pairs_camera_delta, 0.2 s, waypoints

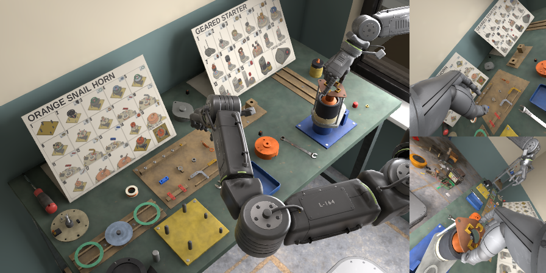R 406 -157 1430, -3 61 79, -75 51 -43, 48, tips 13 0 105, 13 83 105, 5 38 52, -9 36 47, -18 36 43. L 11 -10 1211, 1 67 74, 44 66 -61, 14, tips 13 -21 104, 13 -58 106, 5 -37 62, -8 -34 55, -18 -33 49. Base. Camera 1164, -1 -67 -74

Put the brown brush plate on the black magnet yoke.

R: position x=+0 y=+2 z=+2 rotation rx=-0.1 ry=-0.3 rz=+0.3 grip=-15 thumb thumb_x=+1 thumb_y=+20 thumb_z=+0 index index_x=+1 index_y=-20 index_z=+2 middle middle_x=+0 middle_y=+0 middle_z=+0 ring ring_x=+0 ring_y=+0 ring_z=+0 little little_x=+0 little_y=+0 little_z=+0 | L: grip=+1 thumb thumb_x=+0 thumb_y=+0 thumb_z=+0 index index_x=+0 index_y=+0 index_z=+0 middle middle_x=+0 middle_y=+0 middle_z=+0 ring ring_x=+0 ring_y=+0 ring_z=+0 little little_x=+0 little_y=+0 little_z=-1 | base forward=+0 left=+0 turn_left=+0.0
